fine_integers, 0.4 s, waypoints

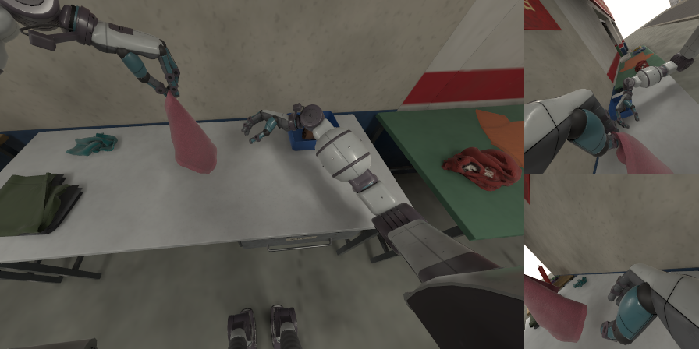R 708 -12 998, -32 82 -47, 93 36 0, 45, tips 22 26 153, 30 91 155, 6 91 154. L 654 200 1226, 8 -18 -98, -34 92 -20, 0, tips 21 -48 153, 31 -66 156, 7 -56 151. Base. Head -6 54. Camera 156 -7 1486, 58 -6 -81, -10 -100 0
70832,-1188,99830,-12143,-17674,-7258,4462,2160,2580,15342,2998,9061,15453,600,9104,15428,65408,20011,122609,-5437,30314,-3009,0,2054,-4765,15349,3084,-6580,15590,695,-5584,15086,0,0,0,-996,9508

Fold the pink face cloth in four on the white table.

71513,330,100566,-11598,-17275,-7314,4499,2174,2541,15348,2994,9080,15501,602,9113,15496,64700,20220,122510,-729,31085,-2679,0,2638,-8638,13493,2745,-3585,14124,705,-5029,14751,-11,2,1,-973,9491
